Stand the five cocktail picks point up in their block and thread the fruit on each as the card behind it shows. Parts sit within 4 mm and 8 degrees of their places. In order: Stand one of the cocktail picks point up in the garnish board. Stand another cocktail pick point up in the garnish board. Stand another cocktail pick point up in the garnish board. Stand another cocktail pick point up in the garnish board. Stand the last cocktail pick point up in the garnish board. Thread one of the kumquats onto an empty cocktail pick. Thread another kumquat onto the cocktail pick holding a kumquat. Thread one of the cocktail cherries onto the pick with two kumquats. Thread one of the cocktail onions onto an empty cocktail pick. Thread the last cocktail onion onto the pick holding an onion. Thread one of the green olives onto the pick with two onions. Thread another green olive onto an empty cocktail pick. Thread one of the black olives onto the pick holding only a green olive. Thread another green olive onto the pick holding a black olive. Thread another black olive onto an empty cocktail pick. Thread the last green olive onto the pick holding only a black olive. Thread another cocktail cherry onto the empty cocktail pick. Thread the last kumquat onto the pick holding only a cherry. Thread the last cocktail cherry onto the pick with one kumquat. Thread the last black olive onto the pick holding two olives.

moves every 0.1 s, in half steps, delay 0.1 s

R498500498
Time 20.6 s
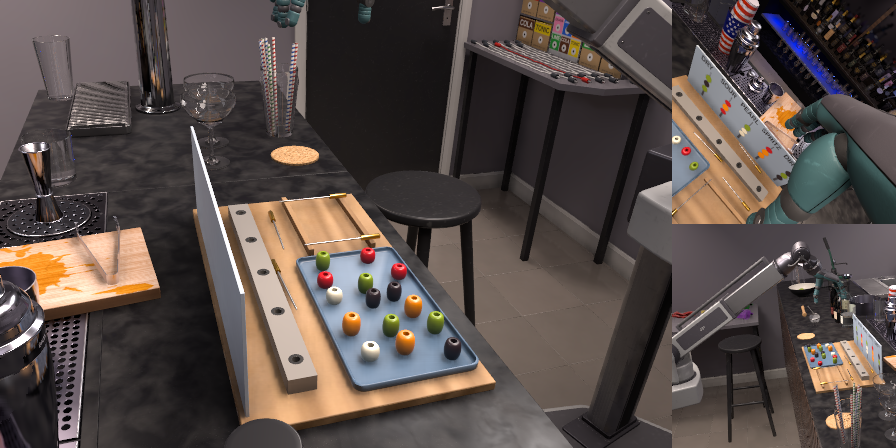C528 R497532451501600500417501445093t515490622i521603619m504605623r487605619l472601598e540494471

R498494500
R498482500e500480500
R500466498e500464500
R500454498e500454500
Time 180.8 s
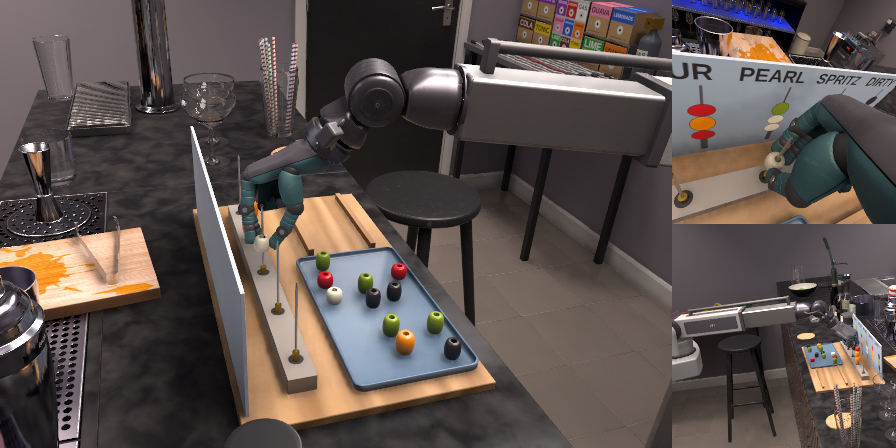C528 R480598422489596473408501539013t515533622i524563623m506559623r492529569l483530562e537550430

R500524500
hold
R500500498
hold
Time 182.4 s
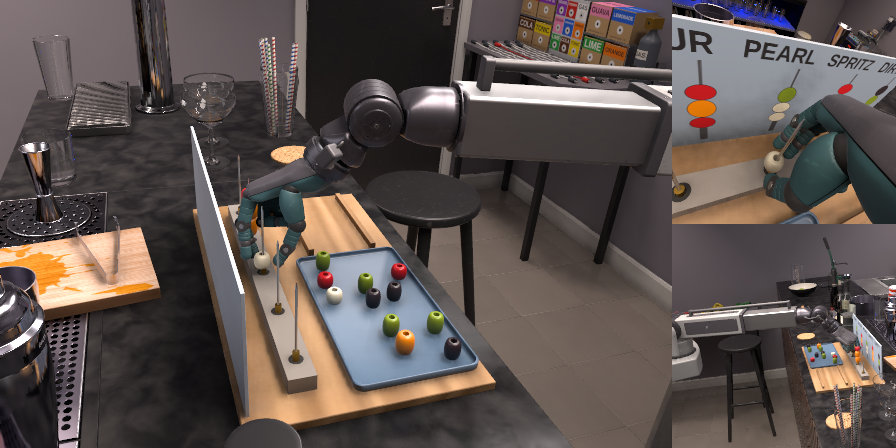C528 R480603422489596473408500539027t515527622i524569623m506568623r492531576l482532567e537556430

Rr500500502l500501502
Rl500500502
Rl500500503
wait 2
R503480507
R509460517
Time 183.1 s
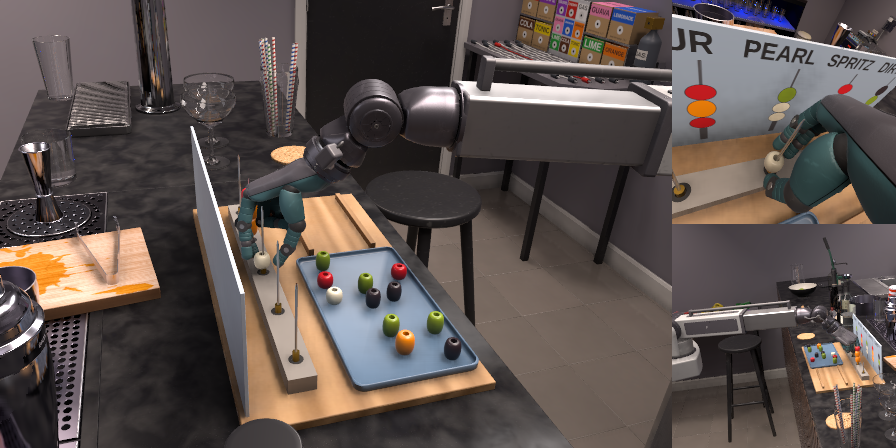C528 R480602422489596473408501539027t515527622i524569623m506568623r492531578l482532570e537556430

R525462522500496500500
R540478517500494500500
R557490487500490500500
R565496455500486500500
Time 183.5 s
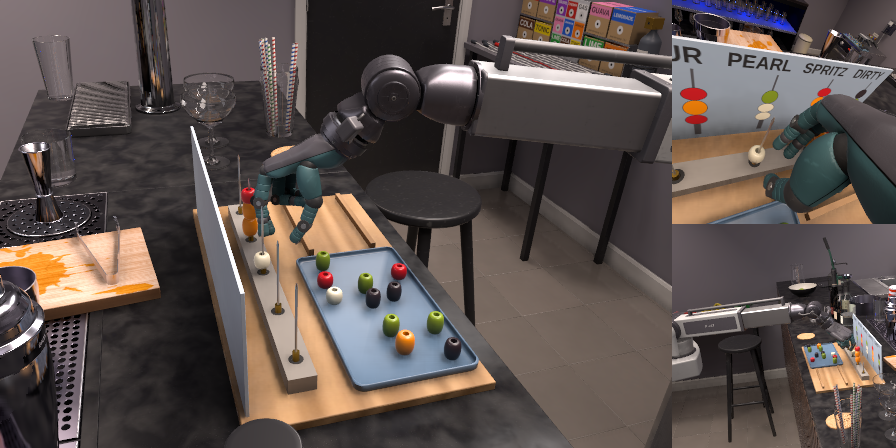C528 R486596426490596472407500536027t515527622i524569623m506568623r492531578l482532570e542550434

R568504438500484500500
R564510439500484500500
R548524454500486498500
R529534472500490498500
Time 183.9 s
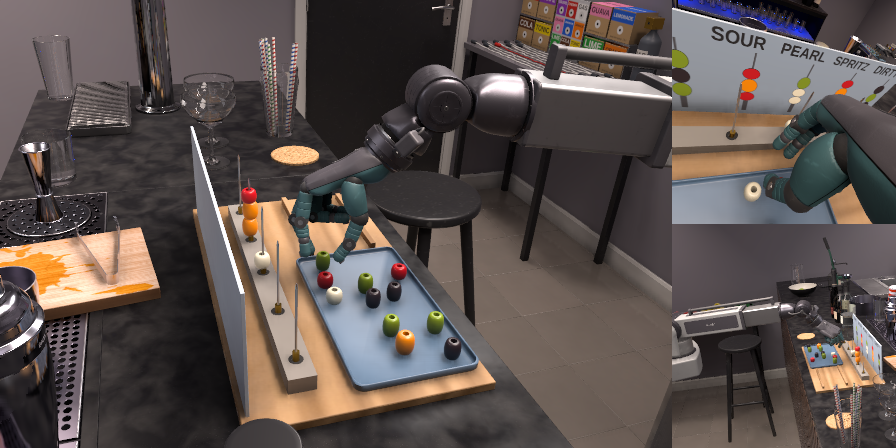C528 R500597414492596471403500525027t515527622i524569623m506568623r492531578l482532570e556551428

R512526488
R503512495
hold
R498500498
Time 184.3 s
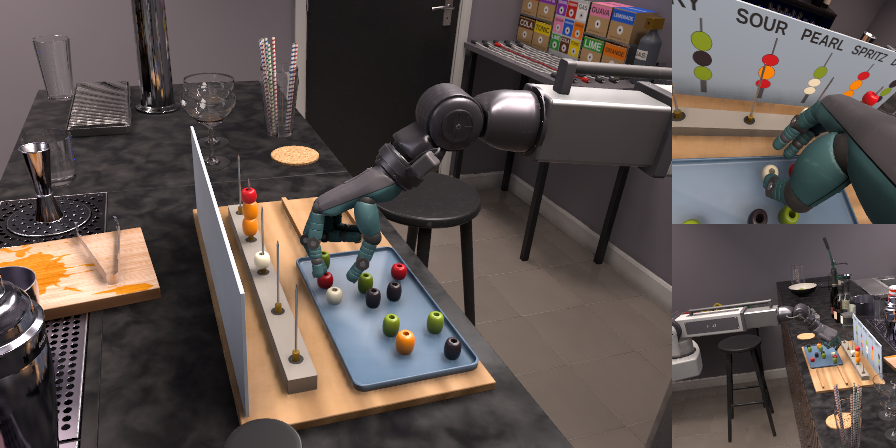C528 R503601411494596471403500522027t515527622i524569623m506568623r492531578l482532570e559555426

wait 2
R498516500500498500500
R498532500
R498536500
R498532500
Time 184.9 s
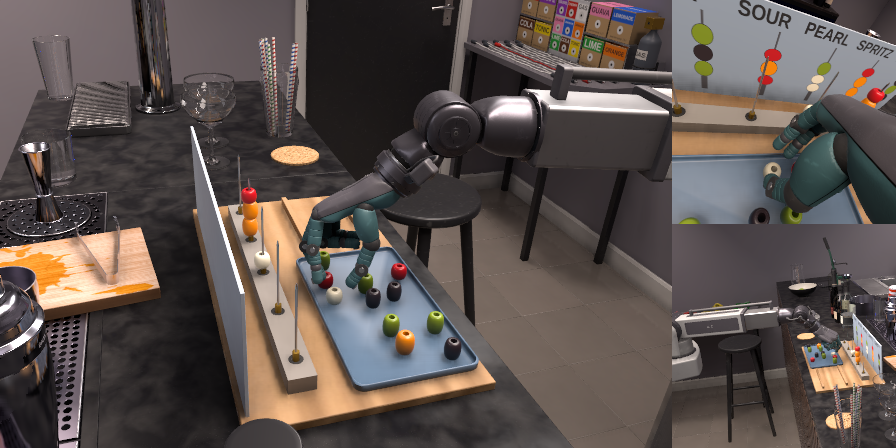C528 R503605411494595471402500521027t515527622i524569623m506568623r492531578l482532570e559559426

R498520500
hold
hold
R500500498
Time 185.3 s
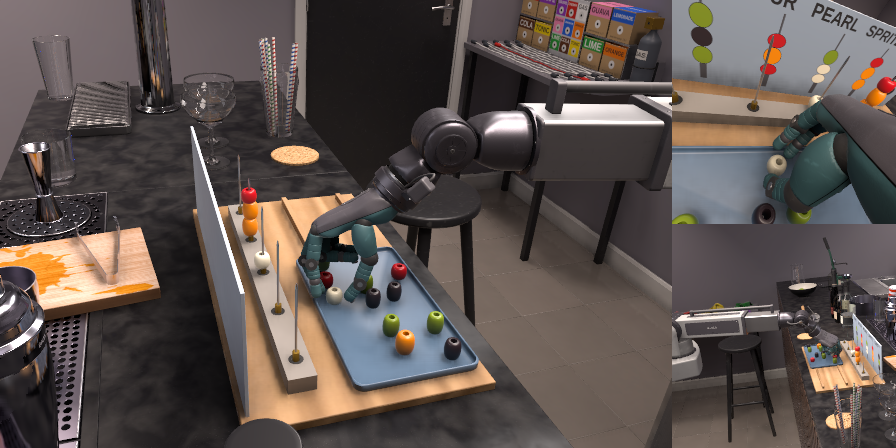C528 R503609411494595471402500521027t515527622i524569623m506568623r492531578l482532570e559561426

Rt500503500i500499500m500497500
Rt500506500i500496500m500494500
hold
Rt500506500i500496500m500494500
Rt500503500i500496500
Rt500500499i500496499m500499499
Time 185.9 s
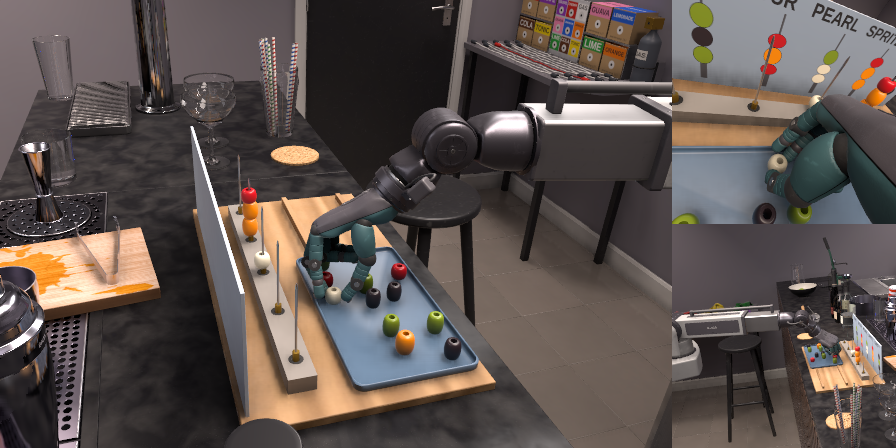C528 R503609411494596471402500521017t515532623i524565623m506563624r492531578l482532570e559561426

Ri500496499
Ri500497499
Ri500499500
hold
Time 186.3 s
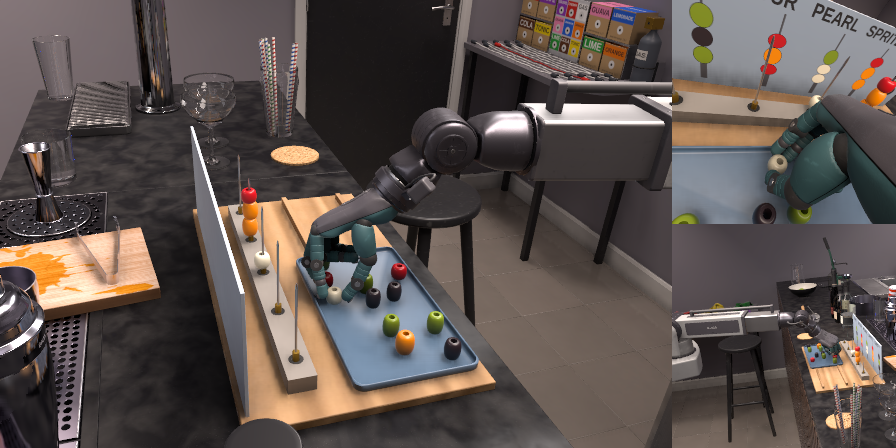C528 R503609411494596471402500521016t515531622i524561622m506563623r492531578l482532570e559561426

hold
Ri500499500
hold
hold
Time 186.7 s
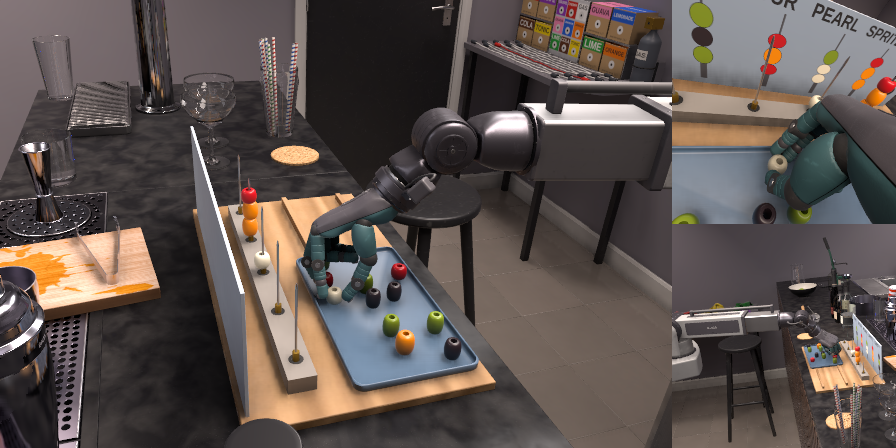C528 R503609411494596471402500521016t515531622i524561622m506563623r492531578l482532570e559561426

Ri500498500
hold
Ri500502500
Rt500506499i499500500m500498499r500500498l500500499
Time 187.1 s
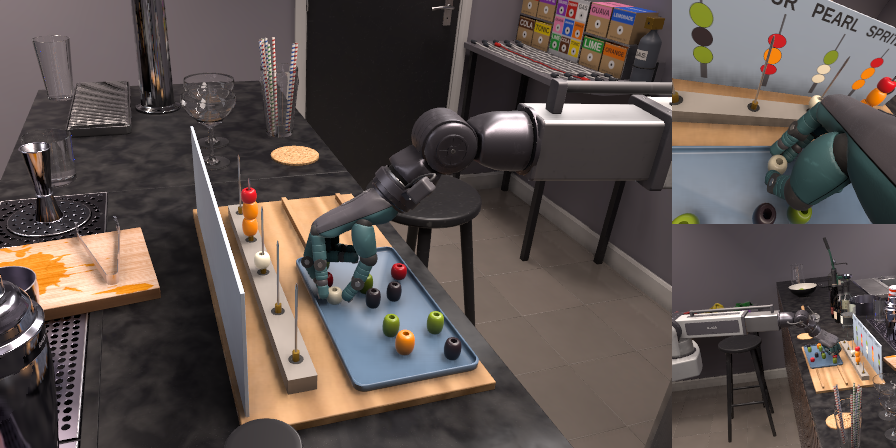C528 R503609411494596471402500521016t515531622i524560622m506563623r492531578l482532570e559561426

R498496500r500499496l501500497
R496474503m500497499
R491448506i500498500m500496499r500499496l501499497
R478432514r500499496l501500497
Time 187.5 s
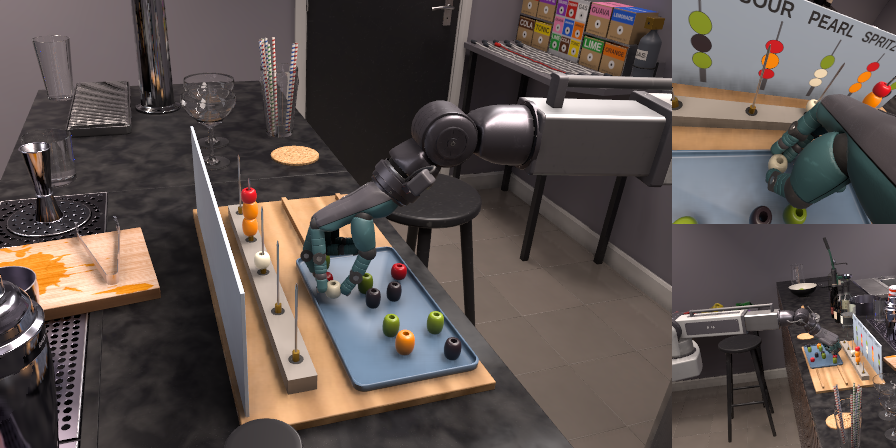C528 R502603412494596471402500521015t515532622i523561623m506563623r492530575l482531567e558556427

R464426523r500499496l501500497
R453426531t500505499r500499496l501500497
R448426535t500506498r500499496
R441430534r500500497
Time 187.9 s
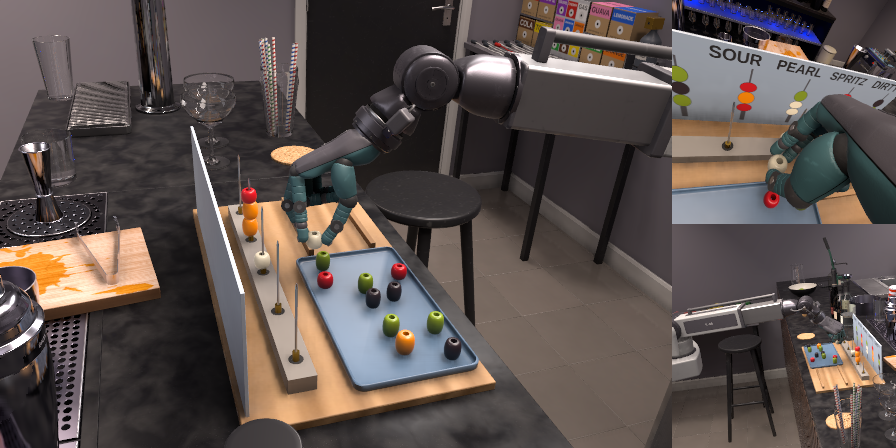C528 R493587418494595471402501521014t515532622i524561622m507562623r492529571l483531563e549543432

R438440528i499498500r500500497l501500499
R439464512
R445486498t501506498m500496498r500500497l501500499
R466498494
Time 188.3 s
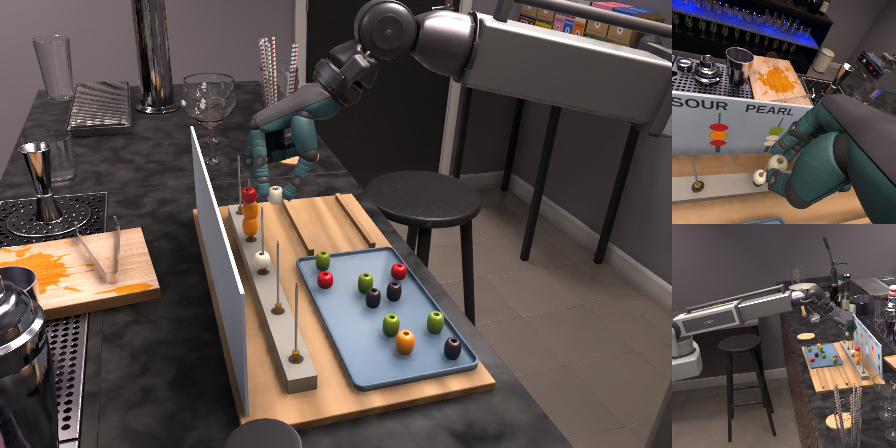C528 R482579422495596471402501521014t515533622i523561622m507562623r492529569l483531562e539536435

R487500496
Rt500506498r499500498
Ri500497499m499496499l501500500
R500502498t500507498r499500497
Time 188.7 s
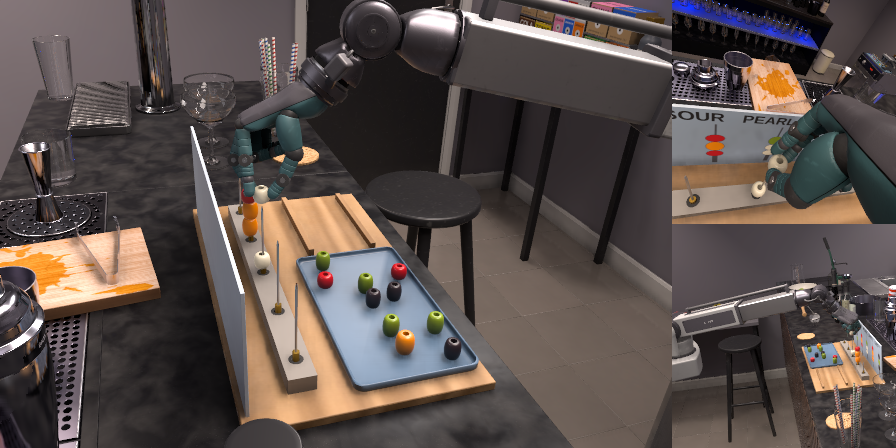C528 R479579421494596471402501521014t515533622i523561622m507562622r492529568l483531561e535535435

R500512498l501500499
R502522498
R502530498
R500538498
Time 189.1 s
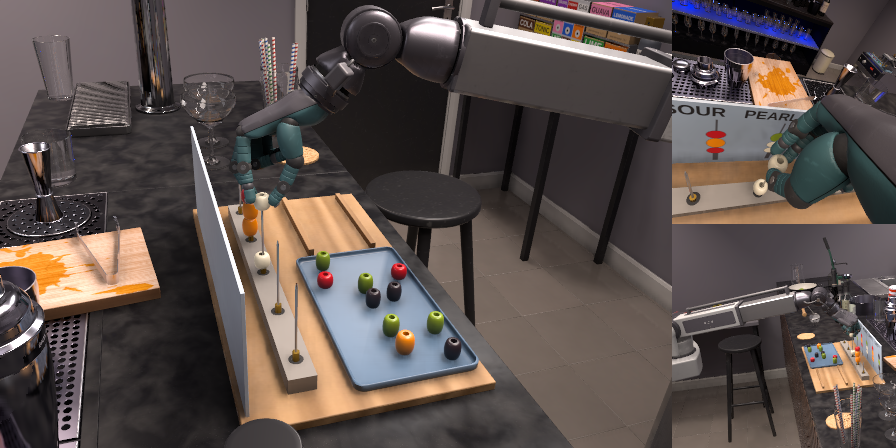C528 R479582421494595471402500521014t515533622i524560622m506562623r492529567l483531559e535537434

R500550500
R498556500
R500556500
R500546498
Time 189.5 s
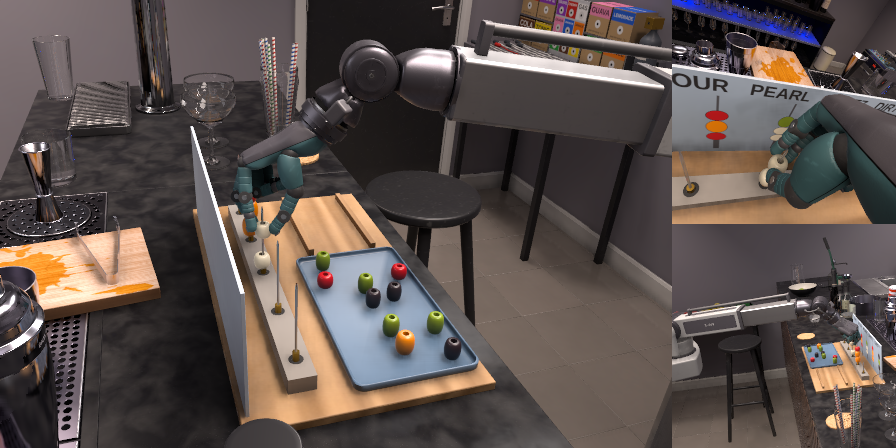C528 R479592421494595471402501521014t515533622i524560622m506562623r492529567l483531559e535546434

R500528498
hold
R500502500
R500500500
Rt500505499i500498500
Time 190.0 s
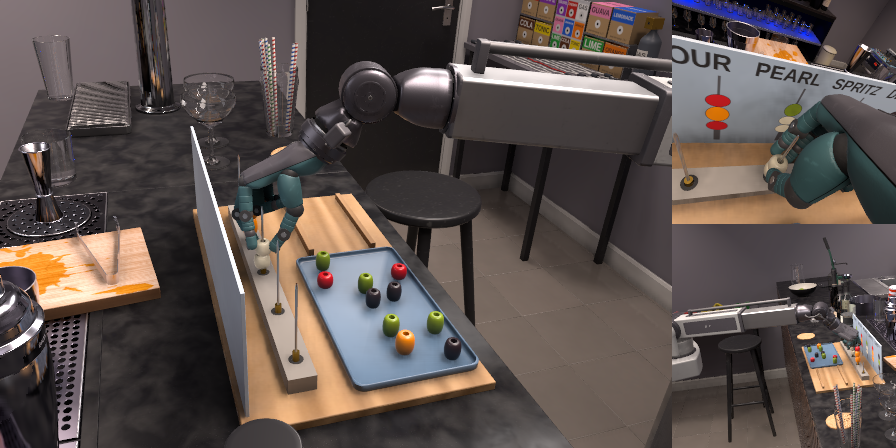C528 R480598421494595471402500521014t515533622i524560622m506562623r492529567l483531559e535551434

Rt500502500i500499500m500499500r500500499l501500500
Rt500499500i500501500m500501500r500500499l500500499
Ri500501500r499500500l500500501
Rt500499500i500502500m500501500r499500500l500500501
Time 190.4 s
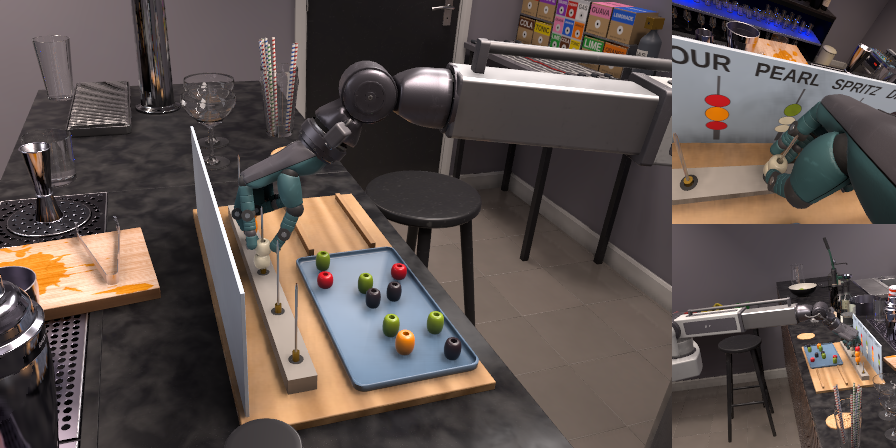C528 R480597421494595471402500521016t515532622i524561623m506563623r492529566l483531559e535551434

Rt500499500m500501500r500500501l500500501
Rt500497500i500503500m500503500r501500500
Rt500496500i500503500m500504500l501500500
Rt500496500i500503500m500504500r500500503l501500504
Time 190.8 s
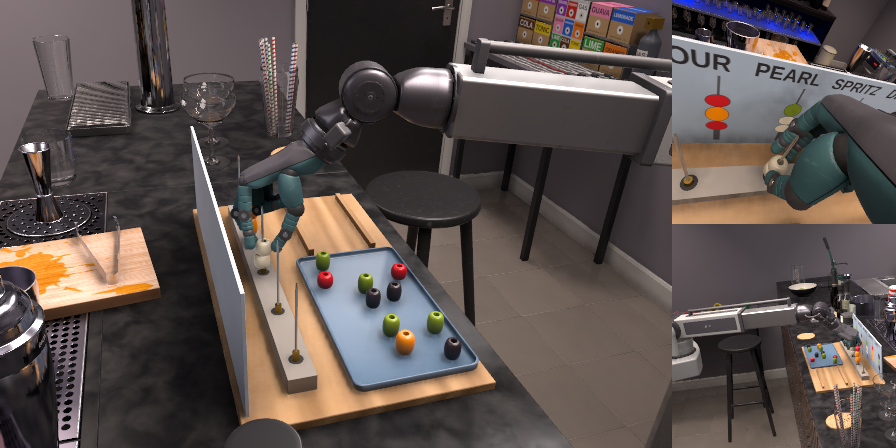C528 R480597421494595471402500521021t515529622i524564623m506566623r492529567l482531559e535551434

Ri500503500l500500505
Ri500503501
Rr499501503l500500505
Rr499501503l501500505
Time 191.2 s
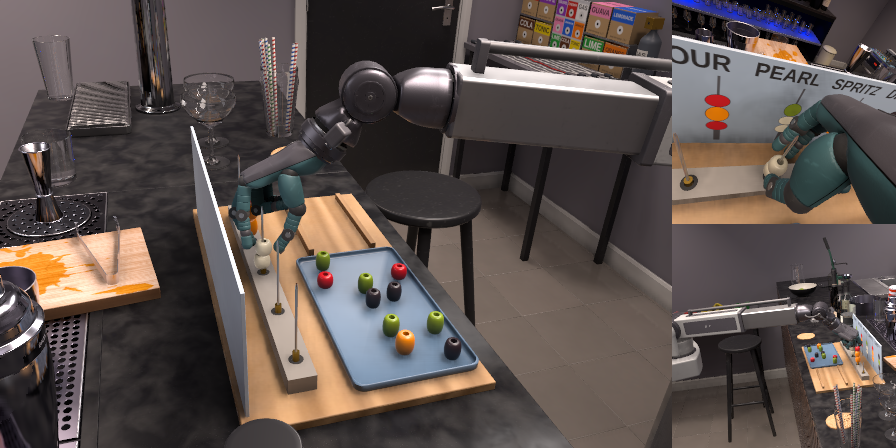C528 R480597421494595471402500521026t515527622i524567623m506569623r492529571l482530564e535551434

Rr500501503
Rr500501503l501501502
Rr500501503l500501502
hold
R500498500t500501500m500499500r499501502l500501502
R502480508
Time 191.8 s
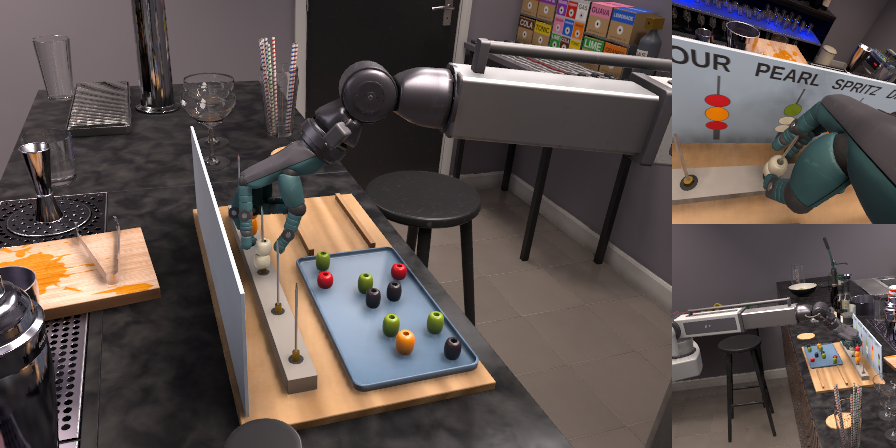C528 R480597421494595471402500521027t515526622i524568624m506569623r492531577l482531569e535551434

R503462518l500501502
R514466532502494500500
R528484541504488499500
R545500532508480500500
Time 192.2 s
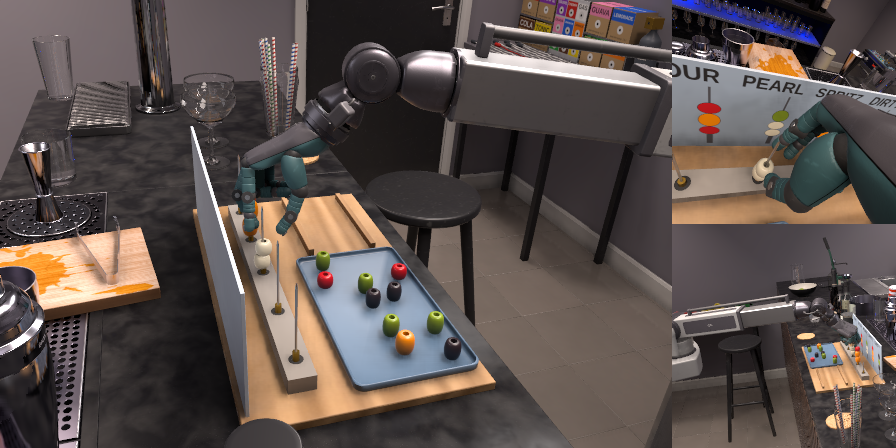C528 R481592425495596471402500520026t515527622i524568624m506568623r491531578l482532570e537547438

R554512518512474500500
R558522507514470499500
R554528504514470499500
R541538502514474499500
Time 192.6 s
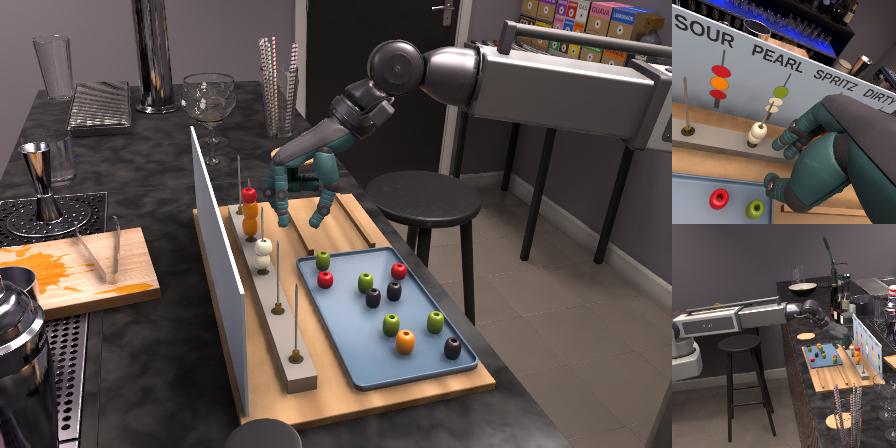C528 R494595430499598480400499499025t515527622i524568624m506568623r491532578l481532570e548549444

R527542501510480498500
R512528500506488499500
R502510500
hold
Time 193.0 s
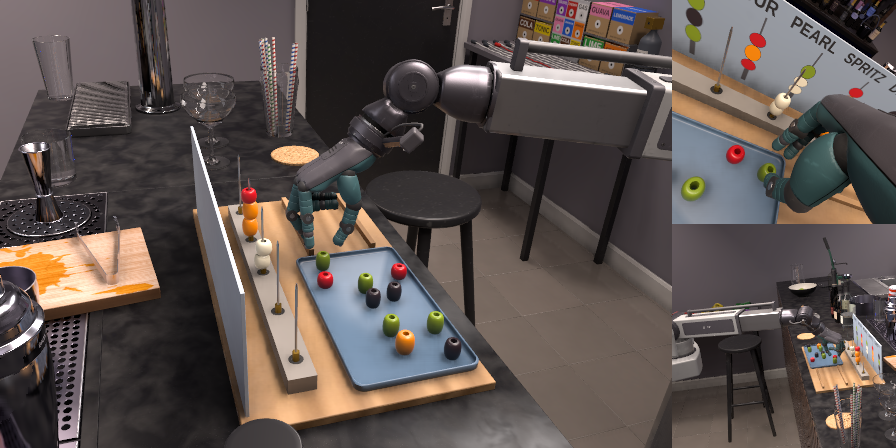C528 R499601431502599486401500487025t515527622i524568624m506568623r491532578l481532570e550553445

hold
R500516498
R498532498500502498500
R498536498
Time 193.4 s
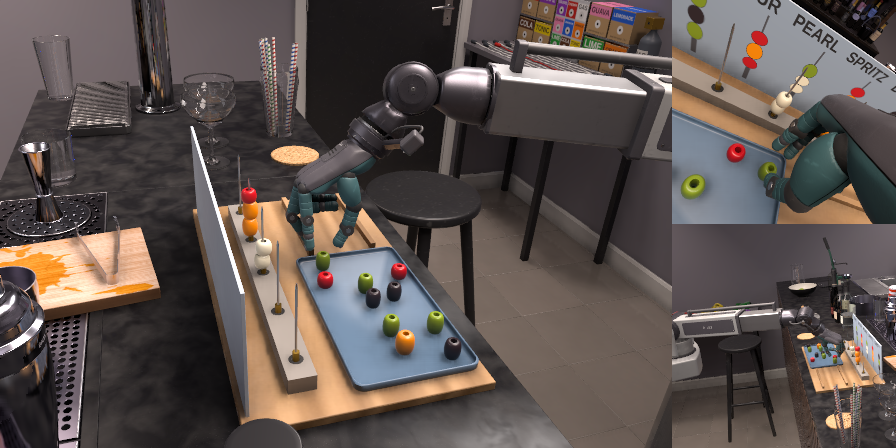C528 R499604431502599486401500487025t515527622i524568624m506568623r491532578l481532570e550556445

R498532498
R500520498
hold
hold
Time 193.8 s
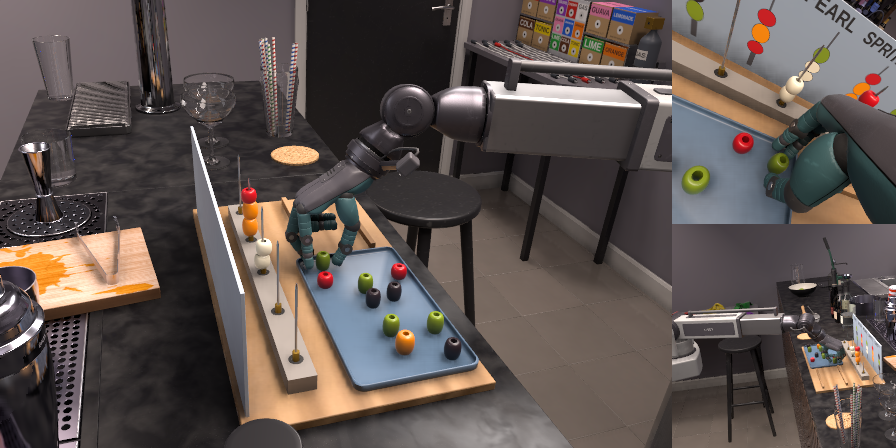C528 R499609431503599486401501488025t515527622i524568624m506568623r491532578l481532570e549559445

Rt500502500i500493499m500497500
Rt500505500i500490499m500494500
Rt500505500
Rt500505500i500495499m500494500
Rt500502500i500495499m500494500
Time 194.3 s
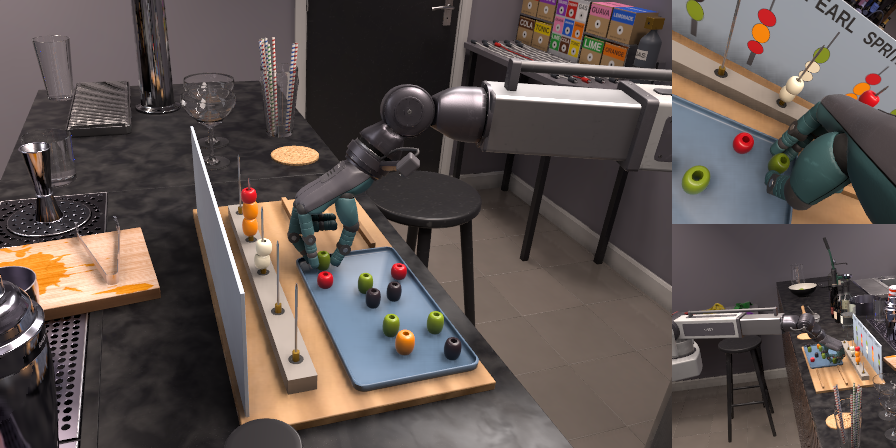C528 R499609431503599486401501488015t515531622i524560622m506563623r491532578l481532570e550559444

Ri499499499m500499499
Rt501507497i499498499m500498498r500499498l501500499
Rt501510497i499498500m500497498r501499496l502499496
R500496498t501509497i499497499
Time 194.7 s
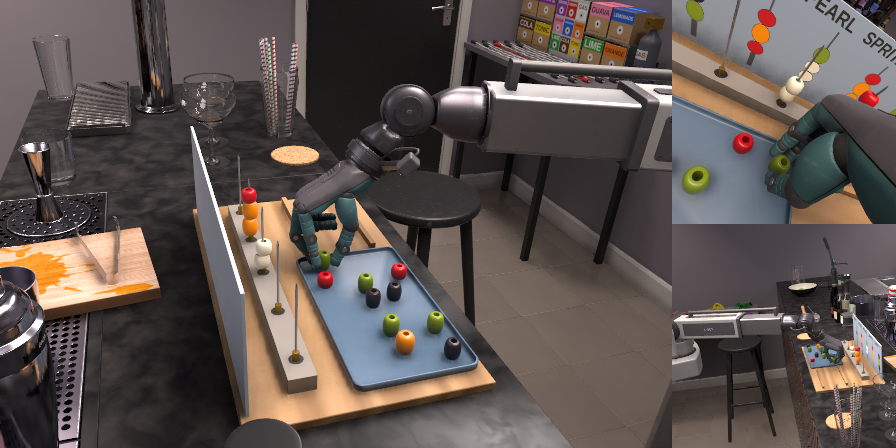C528 R499609431503599486401501488013t515531622i524558622m506561623r491531578l482532570e550559444

R498476498i499495499r500499496l502499496
R493452495t500507498m500495498r500499496l501499496
R482434489r500499496
R472424483r500499496l501500497
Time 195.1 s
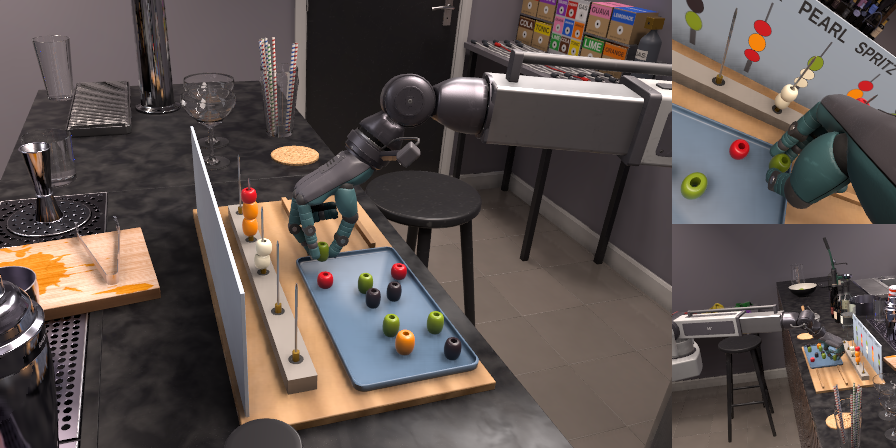C528 R498604431502599486401501488012t515533622i524558622m506561623r492530574l483530565e549555444

R463422477i500497499r500499496l501500498
R458424473
R454428472500498502500r500499496l501501498
R450440473
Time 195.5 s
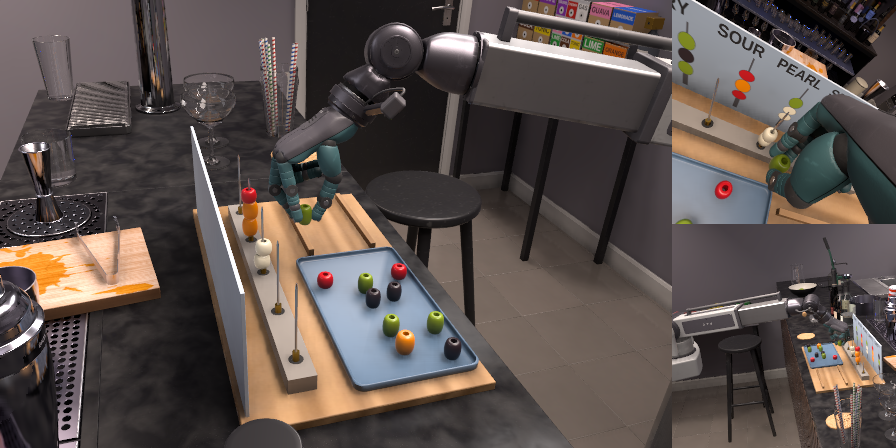C528 R491587426503599486401501488012t515532622i524557622m506561623r492529570l483530561e542541441

R449464477500500500500
R451486481
R469500488r500500497
hold
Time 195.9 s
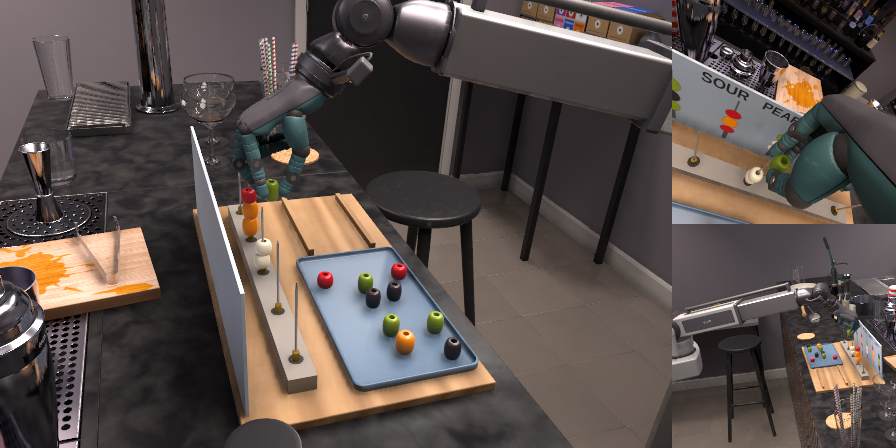C528 R481579422503599486401501487011t515532622i524557622m506561623r492528568l484531559e531533437

hold
hold
R498512498
R497526496
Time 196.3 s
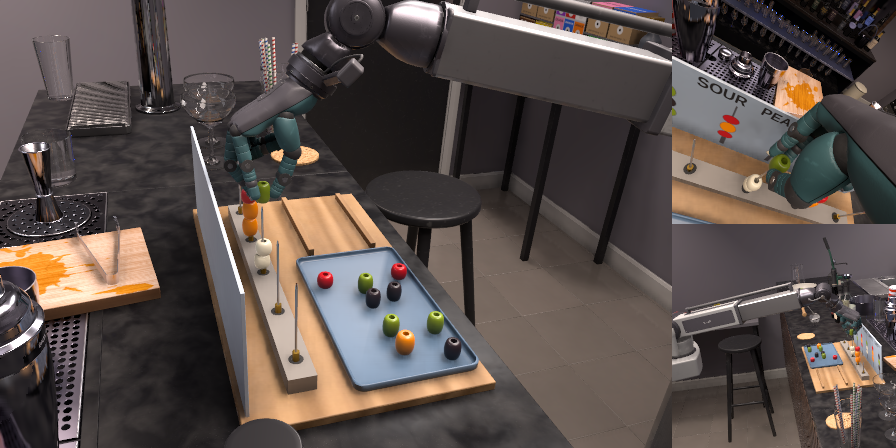C528 R479579421502599486401501487011t515532622i524557622m506561623r492528567l484531559e530533436

R497538496
R498544498
R500550498
R500550498
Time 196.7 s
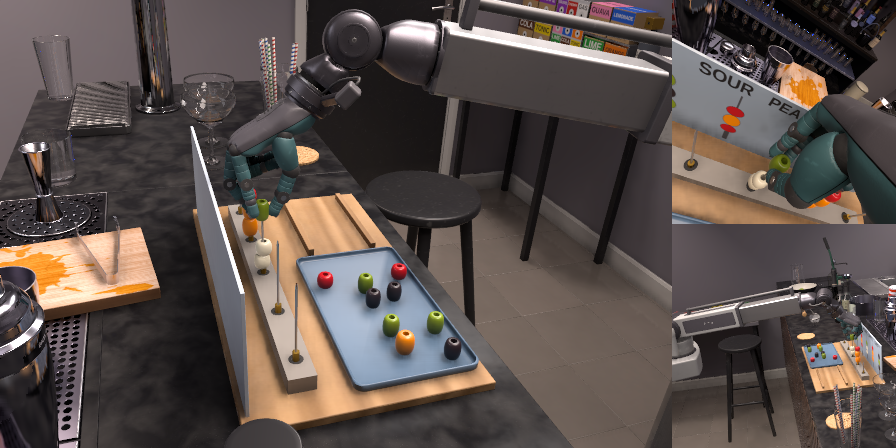C528 R479586421502599486401501487011t515532622i524557622m506561623r492528567l484531559e530540436

R500532500
R500510500
hold
Rt502508497m500497499
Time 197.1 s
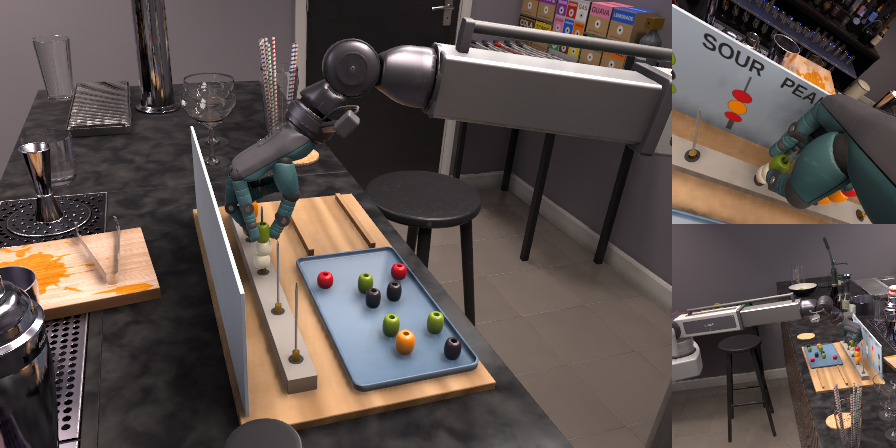C528 R479593421502599486401500487011t515532622i524557622m506561623r492528567l484531559e530546436

Rt501506498i499498499l501500500
Rt500502500i500499500m500499500r500500499l500500501
Rt499500500i500501500m500501500r500500501l500500501
Rt500499500r500500501l500500501
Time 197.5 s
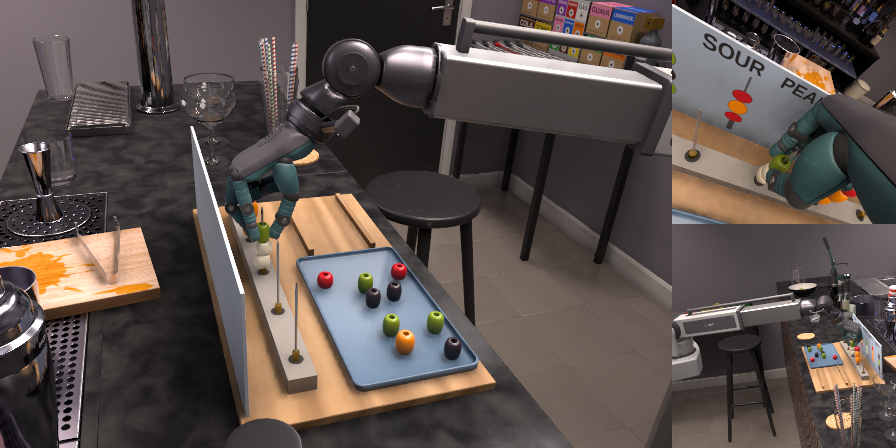C528 R479593421502599486401500487013t515532622i524557622m506561623r492528567l484531559e530545436

Rm500501500r500500499
Rt500499500i500501501m500501500r500500499
Rt500497500i500503501m500503500
Rt500494500i500509501m500506500r500501503l500500502
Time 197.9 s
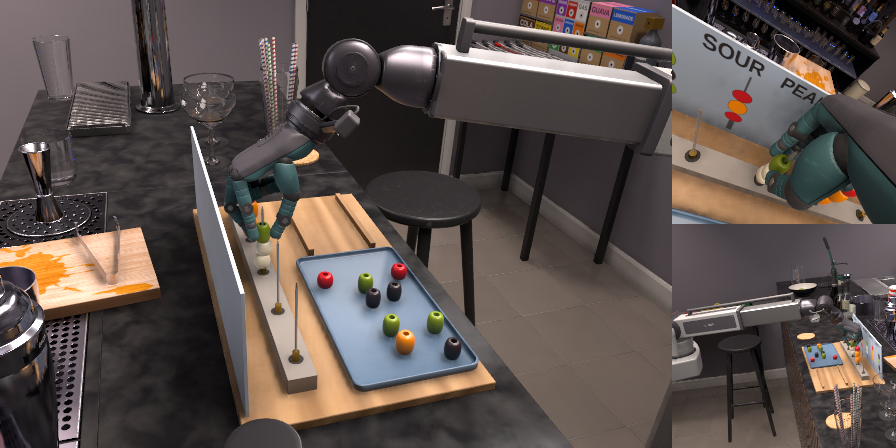C528 R479593421502599486401500487015t515531622i524559622m506562623r492528568l483531559e530546436

Rt500496500i500509501r499502505l499500506
Rt500499500m500503500r499502505l499500505
Ri499502500r499502505
Rl500501502
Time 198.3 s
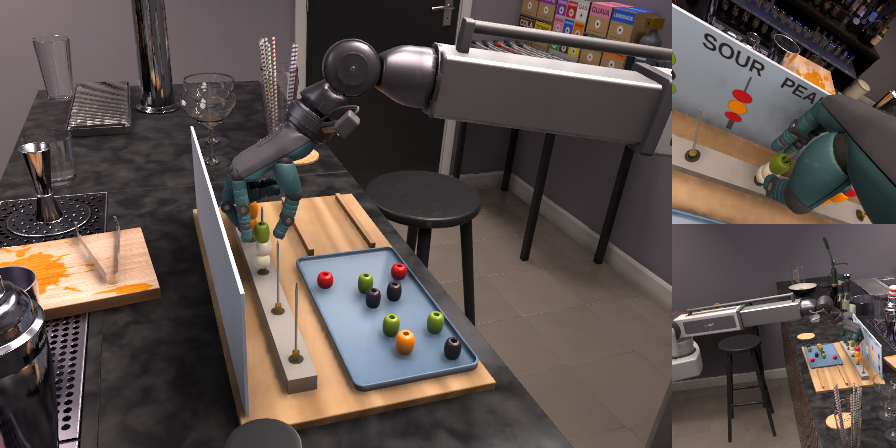C528 R479593421502599486401500487027t514526622i524567624m506568623r492530572l482531564e530546436

Rr500501503l500501502
Rr500500503l500502506
hold
Rl500501504
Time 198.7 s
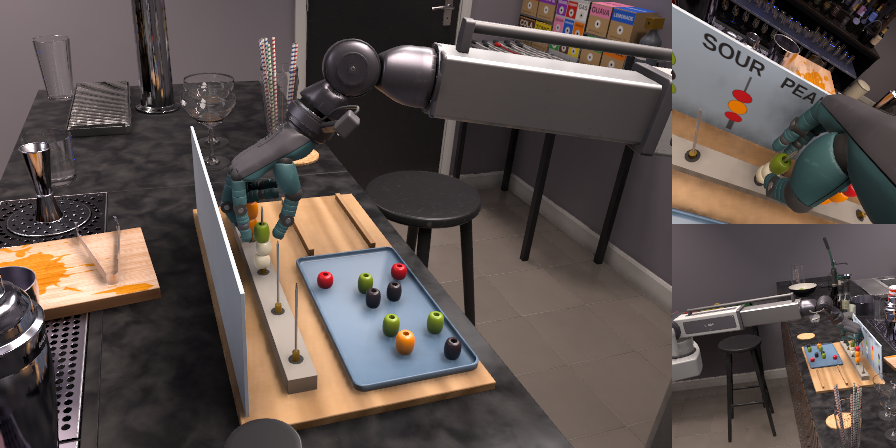C528 R479593421502599486401500487026t515527622i523568623m506568623r491531576l482532567e530546436

hold
R498498500
R498480509
R499462518
R514468528498500500500
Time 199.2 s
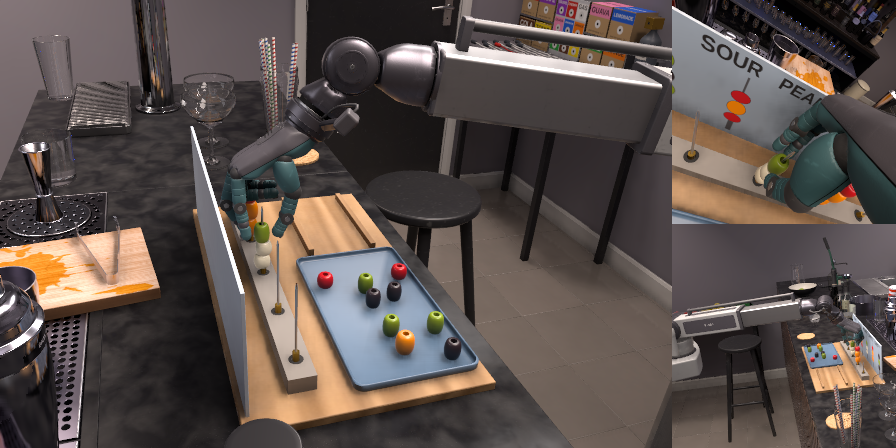C528 R479592421502599486401500487026t515527622i523568623m506568623r491531578l482532570e530544436

R530486531496500499500
R556506514494500499500
R577518489491500498500
R591526474489500498500
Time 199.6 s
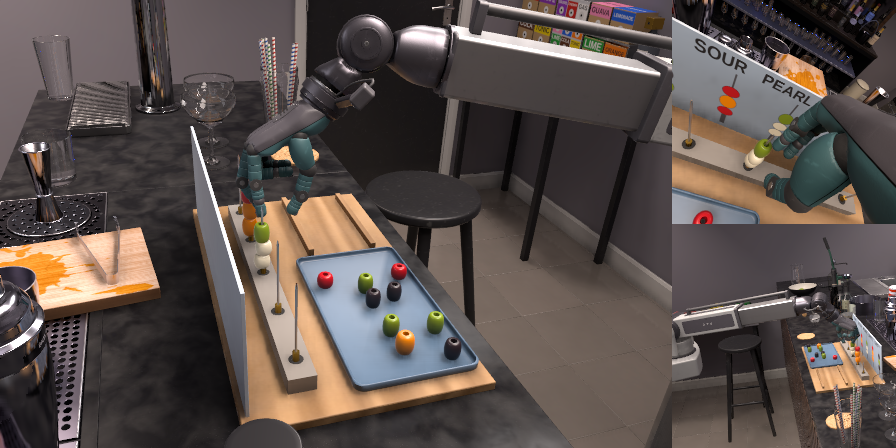C528 R485588427502599483401500487026t515527622i523568623m506568623r491531578l482532570e536541442

R590528472489500498500
R585530474489500498500
R577532475489500498500
R557540481491500498500
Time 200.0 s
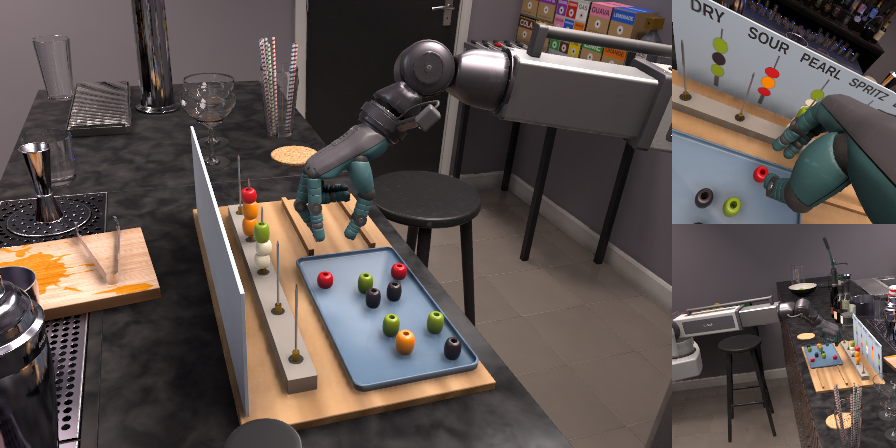C528 R504593421503597476401500488026t515527622i523568623m506568623r491531578l482532570e555548440

R535544489493498497500
R513528495
hold
hold
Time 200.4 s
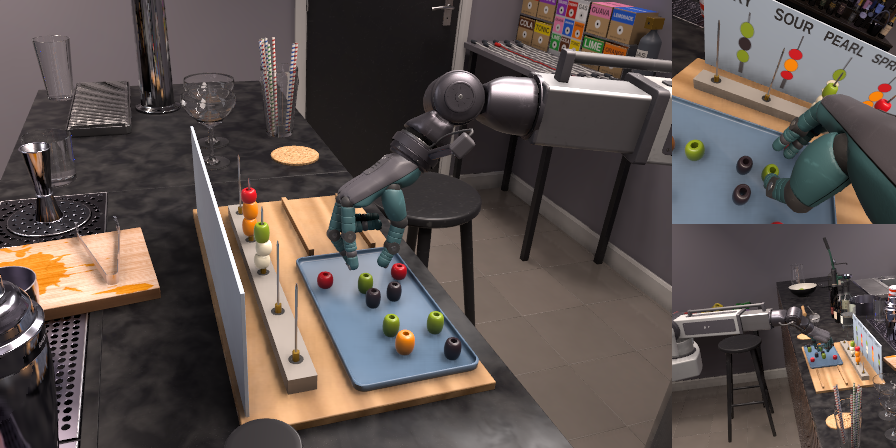C528 R513601418504596471401500487026t515527622i523568623m506568623r491531578l482532570e563555440

hold
R498518498500502500500
R496534499
R496538499
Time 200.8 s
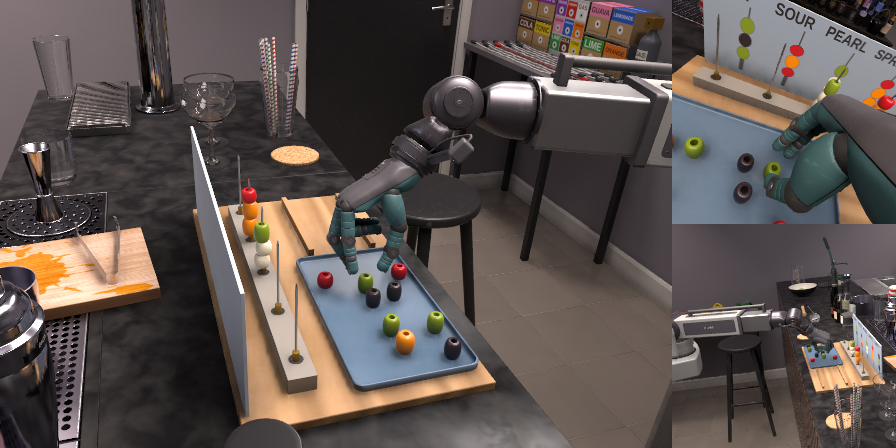C528 R513604418504596471401500488026t515527622i523568623m506568623r491531578l482532570e563556440

R498532498
R500520498
hold
R500502500
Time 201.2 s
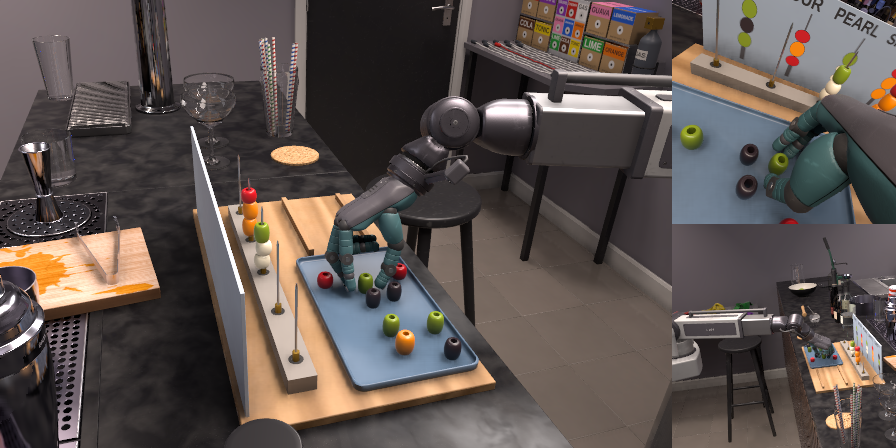C528 R513609418504596471401500488026t515527622i523568623m506568623r491531578l482532570e563561440

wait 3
Rt500504500i500494500m500496500
Rt500506500i500492499m500494500
hold
Rt500505500i500495499m500494500
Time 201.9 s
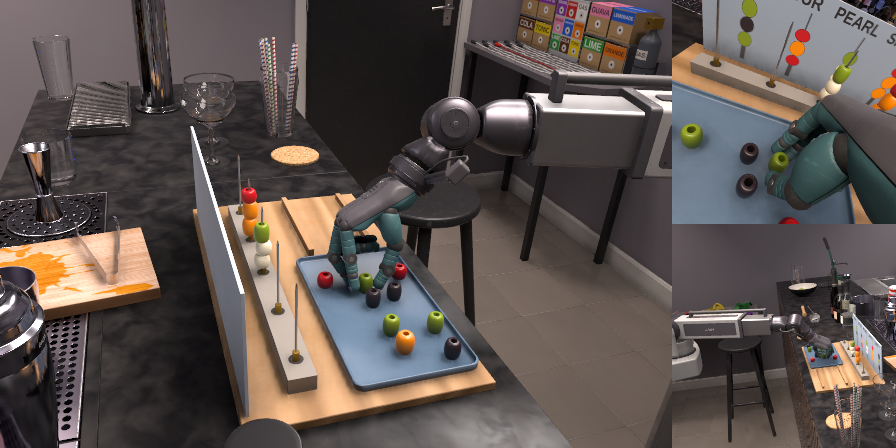C528 R513609418504596471401500488017t515531622i523562623m506564623r491531578l482532570e563561440

Rt500500499i501500500m500494500
Rt501502499m500499499
Rt501507497i500498499m500498498r500500498l501500500
Rt501509497i499497499m500498498r500499496l501499496
